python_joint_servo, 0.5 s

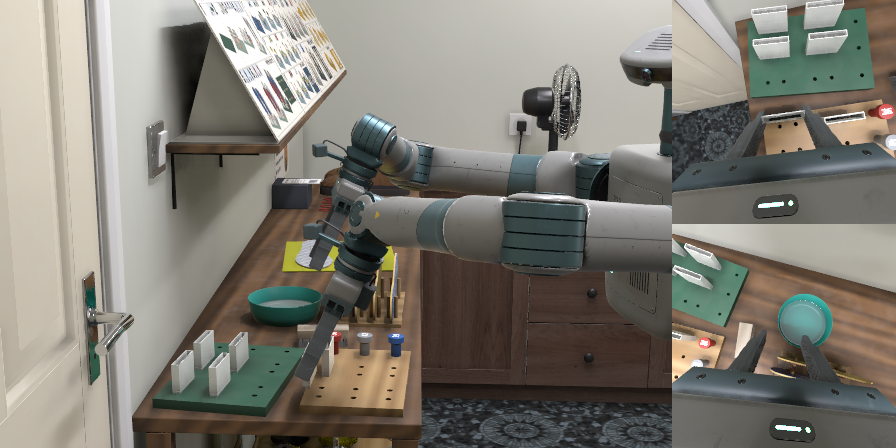R joints 88 50 -69 116 73 -101 70, 634 -282 949, 42 -7 -91, -16 -99 0, 64. L joints 102 28 -102 100 78 -68 58, 706 77 874, 40 -13 -91, -31 -95 0, 68. Torso joints 563. Base. Camera 931 1588 1446, -17 -96 -22, -98 18 -1
right.servo_j([1.527, 0.868, -1.197, 2.033, 1.266, -1.761, 1.230])
right.gripper.move(0.064)
left.servo_j([1.780, 0.493, -1.780, 1.751, 1.360, -1.182, 1.015])
left.gripper.move(0.068)
torso.move(0.563)
base.move(0.000, 0.000, 0.000)

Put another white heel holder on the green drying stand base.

right.servo_j([1.528, 0.869, -1.197, 2.034, 1.267, -1.761, 1.231])
left.servo_j([1.736, 0.384, -1.754, 1.414, 1.465, -1.132, 0.699])
left.gripper.move(0.058)
